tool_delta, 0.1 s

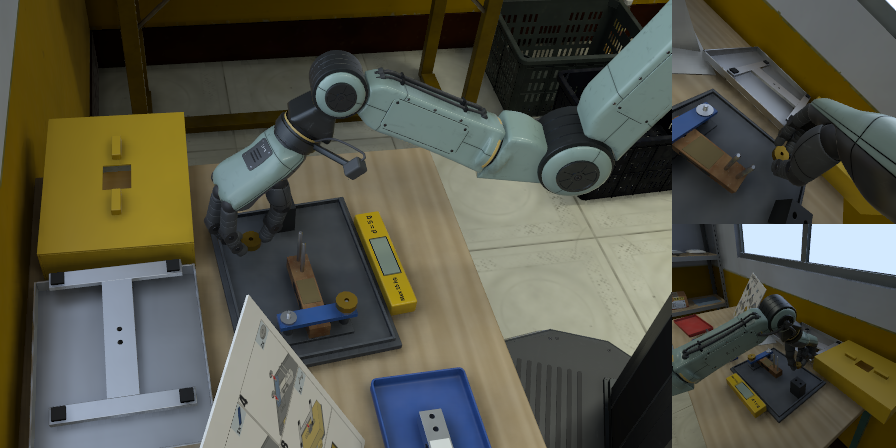R -52 885 771, 0 100 0, -93 0 -38, 20, tips 19 36 148, 31 76 150, 8 75 149, -13 51 67. Base. Camera 951, 6 74 67, 100 -8 0

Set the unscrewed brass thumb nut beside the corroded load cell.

R497501526500500502485t502515496i498491498m499495497r500499501 B500500500
